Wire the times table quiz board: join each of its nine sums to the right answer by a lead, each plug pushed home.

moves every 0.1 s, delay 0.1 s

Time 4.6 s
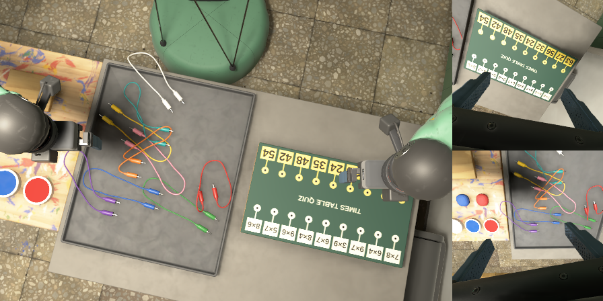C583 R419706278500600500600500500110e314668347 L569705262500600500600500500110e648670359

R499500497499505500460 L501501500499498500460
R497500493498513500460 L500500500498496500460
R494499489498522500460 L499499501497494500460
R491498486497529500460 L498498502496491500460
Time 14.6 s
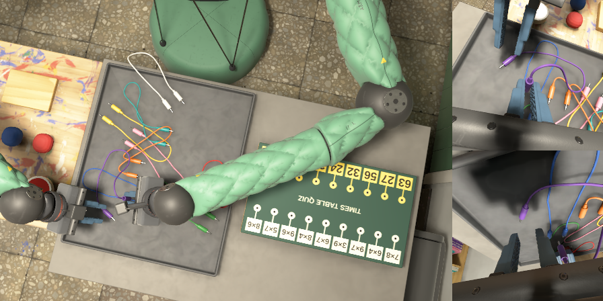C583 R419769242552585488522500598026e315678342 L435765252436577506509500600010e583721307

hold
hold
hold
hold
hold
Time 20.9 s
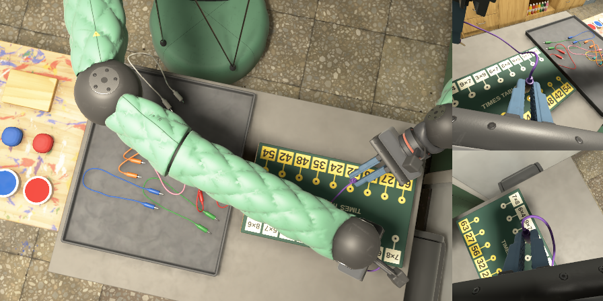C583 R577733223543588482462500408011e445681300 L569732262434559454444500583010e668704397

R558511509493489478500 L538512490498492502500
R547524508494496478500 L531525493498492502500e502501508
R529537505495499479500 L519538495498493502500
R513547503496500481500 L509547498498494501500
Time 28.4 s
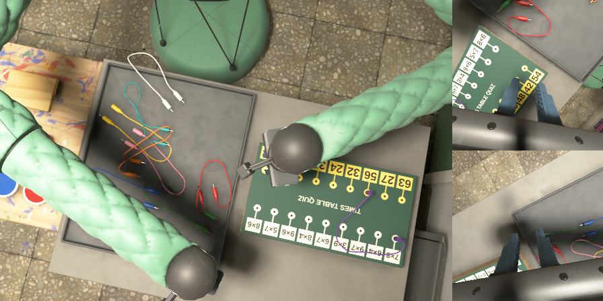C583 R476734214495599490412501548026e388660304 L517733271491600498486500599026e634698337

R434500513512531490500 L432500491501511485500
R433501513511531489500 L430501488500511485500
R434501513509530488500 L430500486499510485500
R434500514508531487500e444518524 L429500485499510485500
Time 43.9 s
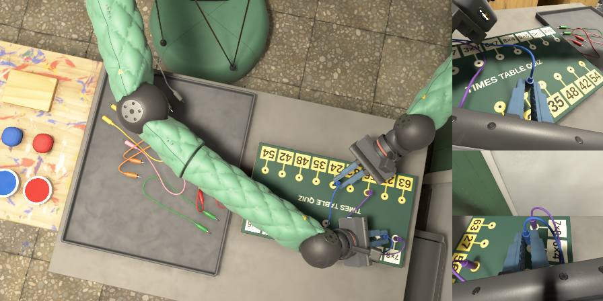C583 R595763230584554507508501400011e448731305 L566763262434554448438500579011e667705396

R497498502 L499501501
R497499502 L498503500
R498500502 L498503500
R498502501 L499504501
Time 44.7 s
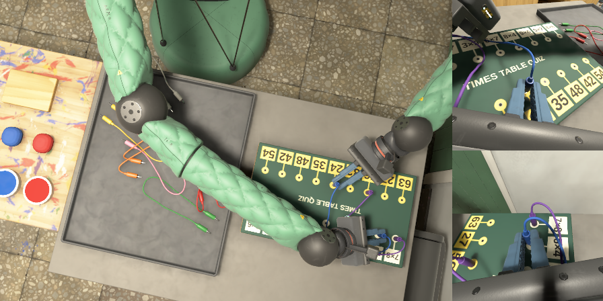C583 R594765230584553507508500400011e447733305 L566767262434554448438500579011e667706395

R498505501 L499505501501500500500
R498506501 L499507501
R498507501 L499507501
R498507501 L499507502
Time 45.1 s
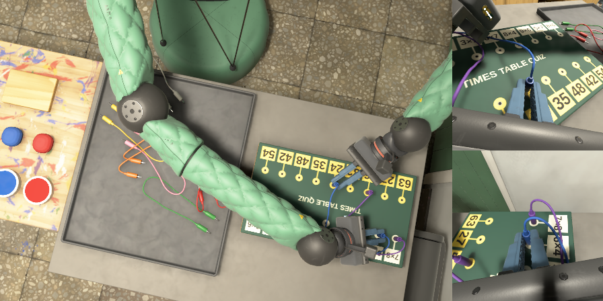C583 R594767230585553507508500400011e448734306 L566768262434554448438500579011e667707395

R498508501 L499509501
R499509501 L499510501
R499509501
hold
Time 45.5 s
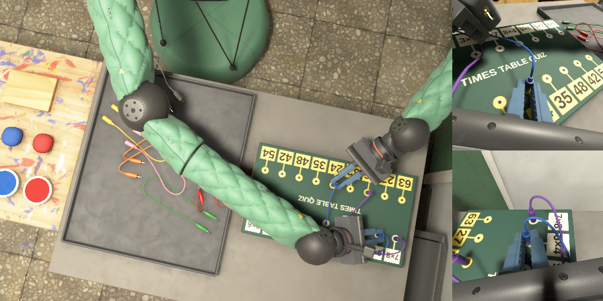C583 R594768230585552507508499400011e448736306 L566770262433553448438500579011e667708395

hold
R499503501500500501500 L499503501501500499500
R499500502500500500500 L499500501500500500500
R499499502 L499499501
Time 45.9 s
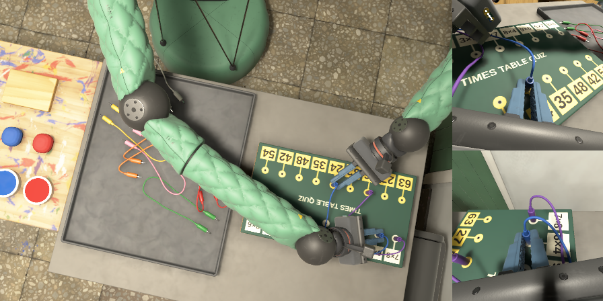C583 R594768230585552507508499400011e449736306 L566770262433553448438500579011e667708395

R499498502499500500515 L499498501500500500515
hold
hold
hold
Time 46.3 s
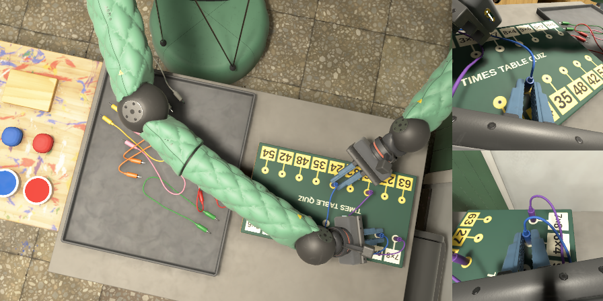C583 R594768230585551507508499400023e447736306 L566770262433553448438499579023e667708395

R497496502 L499496502500500499500
R494494501500500500500 L501494504
R489491501501500500500 L505492507
R481485500 L513486513
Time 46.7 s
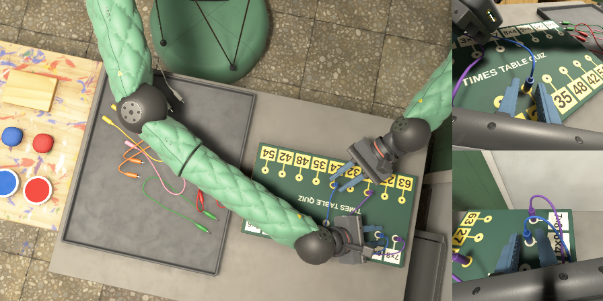C583 R594768230585552507508499400026e446736306 L567769262433553448438500579026e667707396

R474479499 L519479517
R476468499 L516468515
R484458501 L509458509
R489446501500502501500 L504447504501501499500
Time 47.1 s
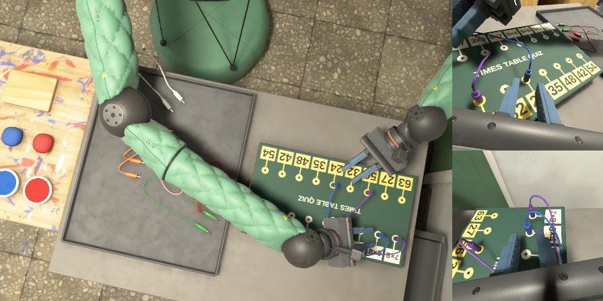C583 R585760229585552507508500400026e436733303 L574761268433553448438500579026e669704405

R486441501500505503500 L501439501502502498500
R472444502500513506500 L498442500503503495500e499491490
R453456502500521510500 L497453500505505492500e497491482
R439475502502526512500 L496471500507507490500
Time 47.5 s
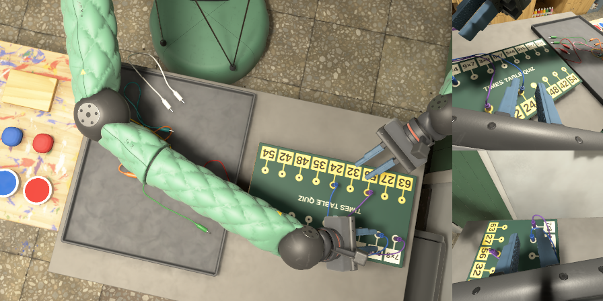C583 R578738230583556499499500400026e425718298 L575739268434557451440500580026e670700407

R435489502503528512500 L497487500507508490500
R431498501505530513500 L498496500507508489500
R430499501507531513500 L499498500507508488500
R428500500509532513500 L498499501507508487500
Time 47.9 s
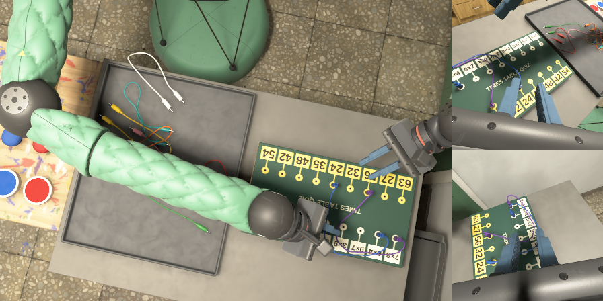C583 R552732230566569471460500408026e399691297 L574732268439570464449500586026e668698399

R427500501510532512500e477466508 L496499501506508487500
R424500501512533511500e478471509 L490499503506508486500
R423499501513533510500e481478508 L481500506506508486500
R424500502514532509500e481485508 L463499510505508486500
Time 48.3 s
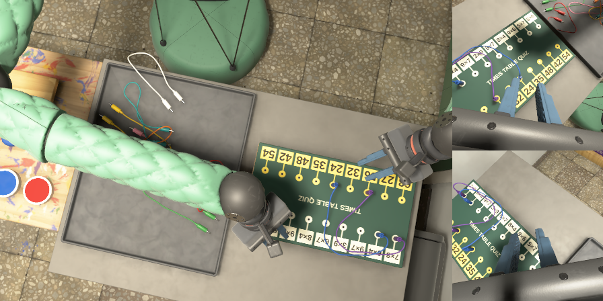C583 R522732229536583457423501436026e385674302 L572732268450583478459500591026e665696389

R424500503515532507500e481488508 L446499516505508486500
R424501506515533505500 L435500520505508486500
R425501509516532504500 L432500521504508486500e468490442
R425501513516533502500 L430499521504509486500e463486439
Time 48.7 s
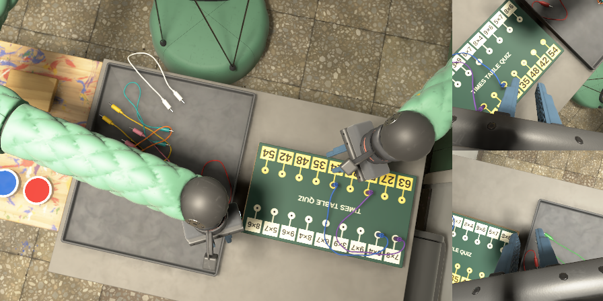C583 R490733229509593464403501478026e372667307 L553732273465593489470500595026e658693371

R427500516516532500500 L431499520503508486500e457485438
R426500520516533498500 L427499518503508486500e447485433
R427501523516532496500 L428500513503508486500e437485432
R427501526515532494500 L427499507502509486500e430486433
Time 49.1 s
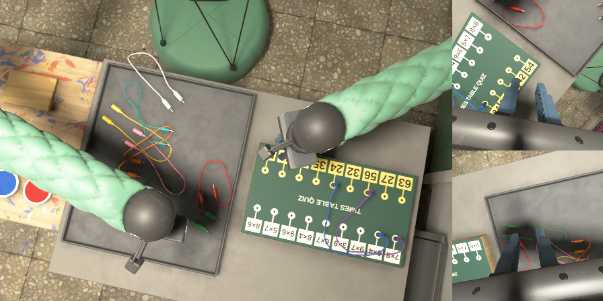C583 R460733235497599484403501524026e356667314 L524733281484599497481500598026e641686346

R431501527514531493500 L430500503501508486500e426485439
R431501528513531492500 L429500499501508486500e418485442
R434500527511529490500 L430499495500507487500e417486450
R435500527510529489500 L430500491500507487500e413488456
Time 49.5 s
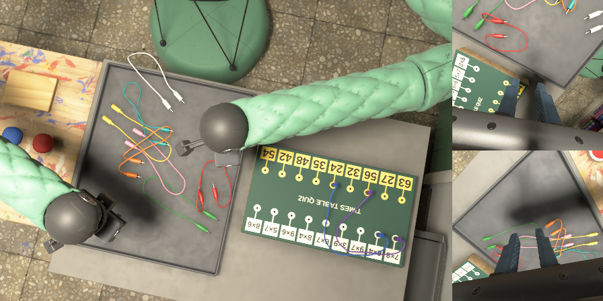C583 R430734245504600503424501565026e333670327 L494733281505600501493500600026e611678320

R436500527509529489500 L431499487500508487500e409491462
R436501528508529488500 L430501485499508487500e404493468
R438501528506529487500 L432502484499507488500e405496476
R441502527504529487500 L434506485498507488500e405492484
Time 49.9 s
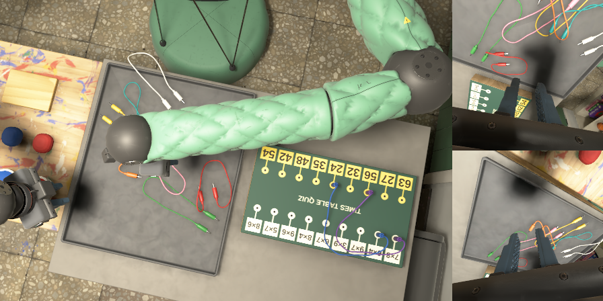C583 R402735255523597510457501590026e310677349 L464734276524597500504499600026e574672304

R447508525503529487500 L440517486498508487500e406485493
R455517522502529487500 L447529488497508487500e409491498
R471532516501527487500 L465545492497508488500e423497502
R487543508499522489500 L484555495497507490500e444511501
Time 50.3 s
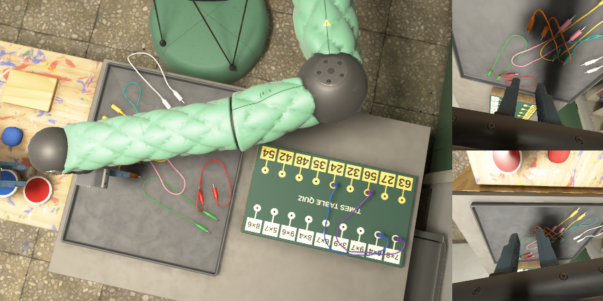C583 R379739265544590500499501600026e293686375 L438741269542591495514499599026e537666300

R498542503499514494500 L498555497498505493500e464525498
R501534501499507498500 L502551500499503496500e476530497
R503519501 L502533500e486523498
R501507502 L501517501e489518498
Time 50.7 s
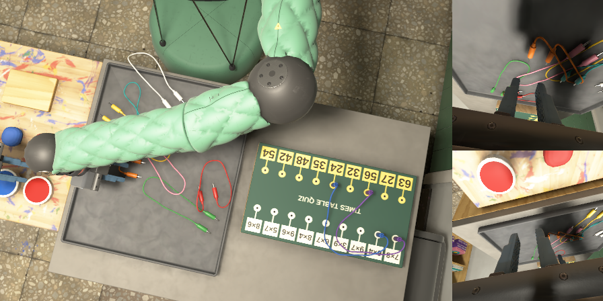C583 R376756267552585489521500598026e289693384 L433764268552585489521499598026e522671300

R500499502500500500500 L500504502
hold
hold
hold
